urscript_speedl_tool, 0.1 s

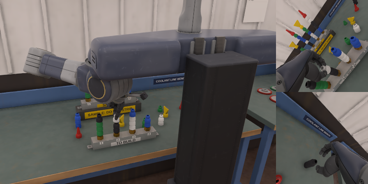R 355 590 1467, 10 99 9, -10 -8 99, 38, tips 15 20 124, 24 73 125, 6 73 125, -10 40 66, -22 39 60. L -88 554 1002, -18 98 9, 8 11 -99, 13, tips 15 -30 125, 24 -58 125, 6 -58 125, -10 -43 56, -22 -41 51. Base. Camera 1555, 1 40 92, 100 -2 0

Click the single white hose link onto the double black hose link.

speedl(in_tool([0.000, 0.000, 0.000, 0.00, 0.00, 0.00]), a=5) # right
rq_move(154) # right
set_thumb([0.000, 0.000, 0.000]) # right
set_index([0.000, 0.000, 0.000]) # right
set_middle([0.000, 0.000, 0.000]) # right
set_ring([0.000, 0.000, 0.000]) # right
set_little([0.000, 0.000, 0.000]) # right
speedl(in_tool([0.006, 0.007, 0.031, 0.00, 0.00, 0.00]), a=5) # left
rq_move(254) # left
set_thumb([0.000, 0.000, 0.000]) # left
set_index([0.000, 0.000, 0.000]) # left
set_middle([0.000, 0.000, 0.000]) # left
set_ring([0.000, 0.000, 0.000]) # left
set_little([0.000, 0.000, 0.000]) # left
set_base([0.000, 0.000, 0.00])
